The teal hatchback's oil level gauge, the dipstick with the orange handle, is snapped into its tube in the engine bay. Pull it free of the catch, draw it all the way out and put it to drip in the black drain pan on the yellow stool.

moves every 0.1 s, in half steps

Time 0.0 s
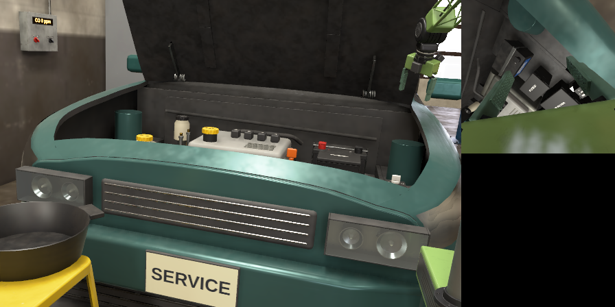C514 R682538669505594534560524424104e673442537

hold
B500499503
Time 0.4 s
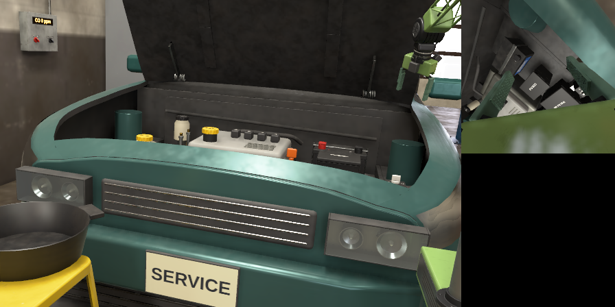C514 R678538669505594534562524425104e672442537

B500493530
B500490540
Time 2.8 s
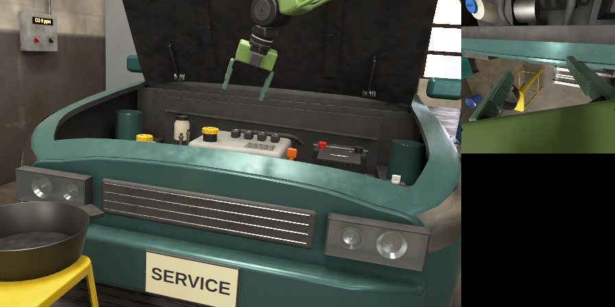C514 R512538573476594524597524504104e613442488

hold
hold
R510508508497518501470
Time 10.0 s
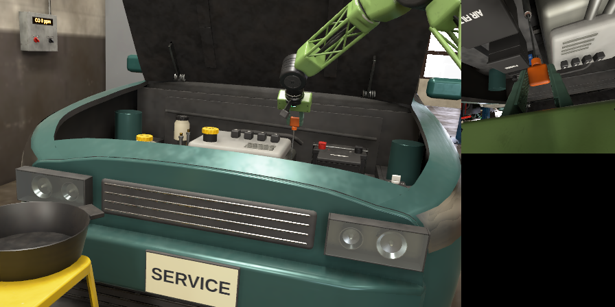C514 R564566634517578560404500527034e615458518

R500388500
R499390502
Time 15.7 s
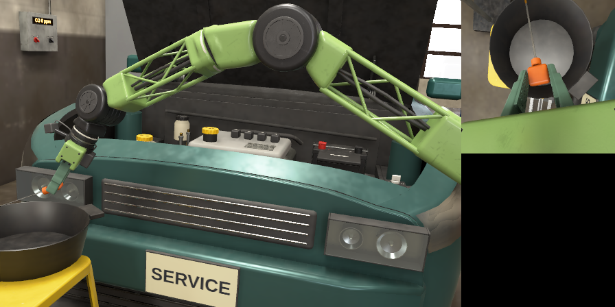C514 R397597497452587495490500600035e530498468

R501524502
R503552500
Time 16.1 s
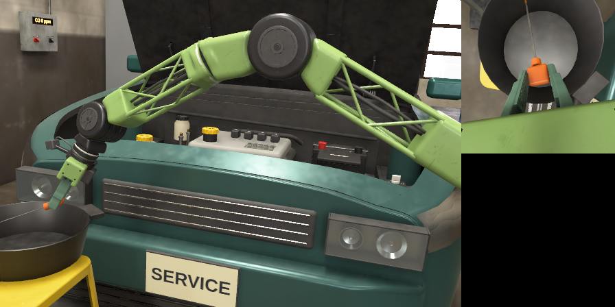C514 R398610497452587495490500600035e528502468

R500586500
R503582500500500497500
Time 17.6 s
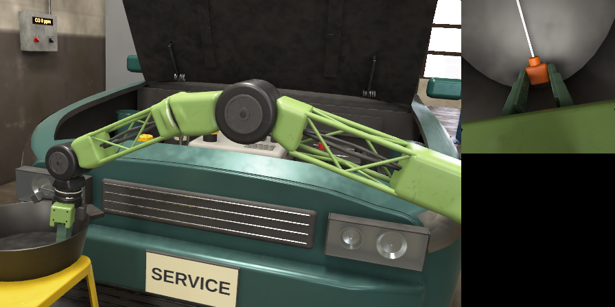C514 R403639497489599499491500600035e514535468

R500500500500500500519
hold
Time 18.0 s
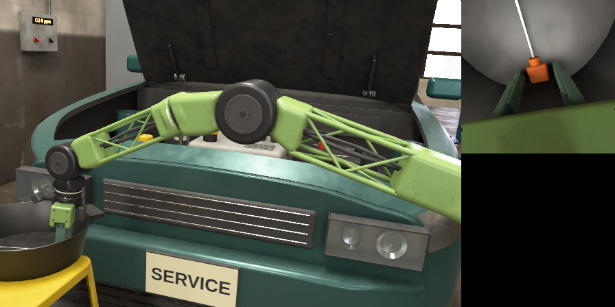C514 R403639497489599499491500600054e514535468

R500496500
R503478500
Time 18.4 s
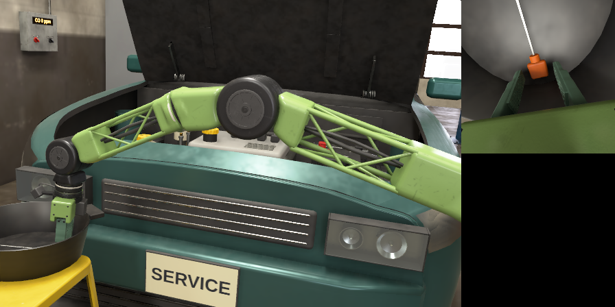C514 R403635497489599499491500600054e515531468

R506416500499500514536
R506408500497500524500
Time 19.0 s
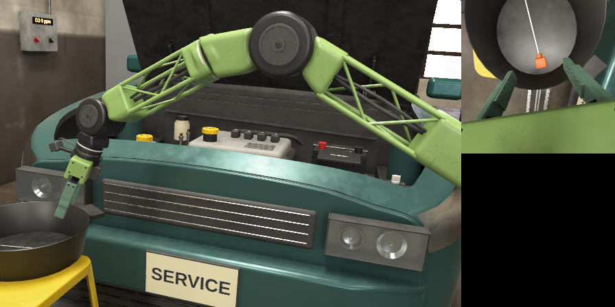C514 R405606497461592496491500600090e530498468

R513430502498498520500
R508448501499500511500
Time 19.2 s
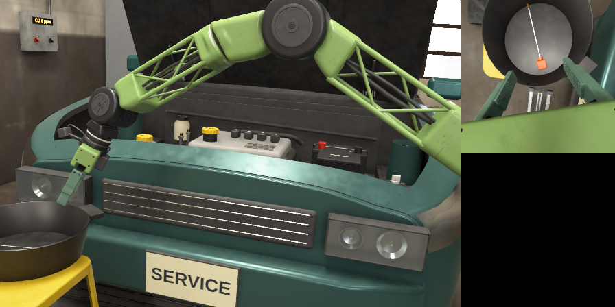C514 R407598498454589495490500600090e535491468

R506468500500500506500
R504486499
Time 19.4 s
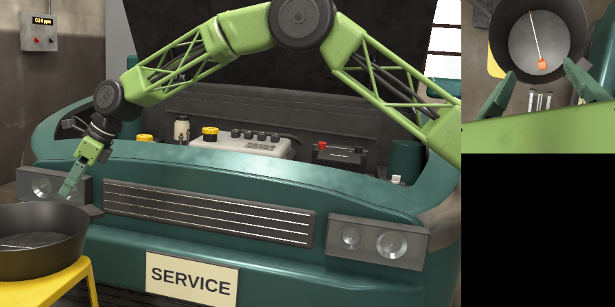C514 R408594498452588495490500600090e537488468

hold
hold
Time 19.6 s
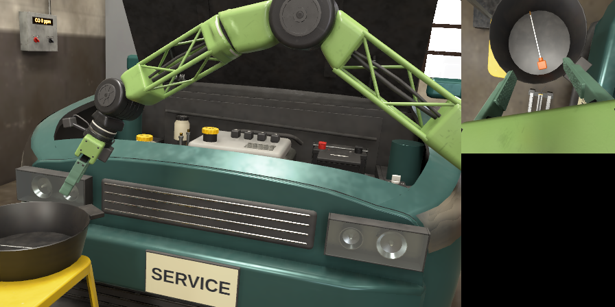C514 R408593498452588495490500600090e537487468

hold
hold
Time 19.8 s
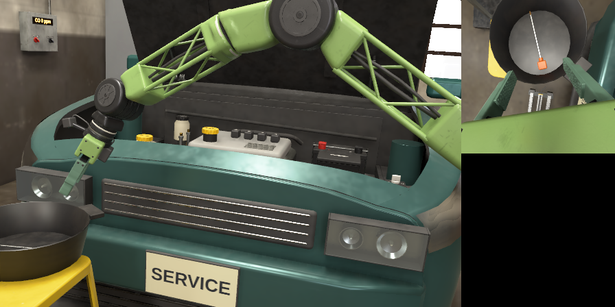C514 R408593498452588495490500600090e537487468

hold
hold
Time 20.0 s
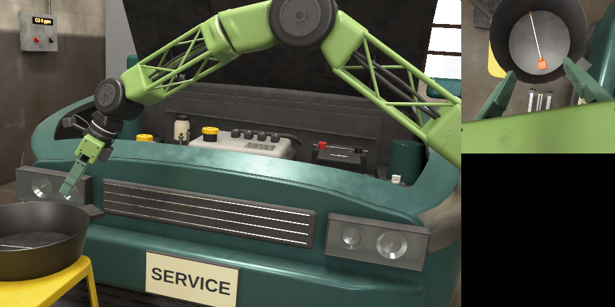C514 R408593498452588495490500600090e537487468

hold
hold
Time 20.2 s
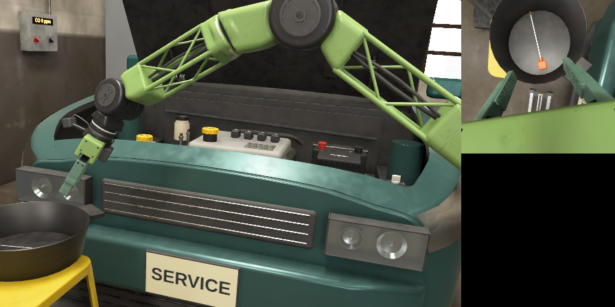C514 R408593498452588495490500600090e537487468

done
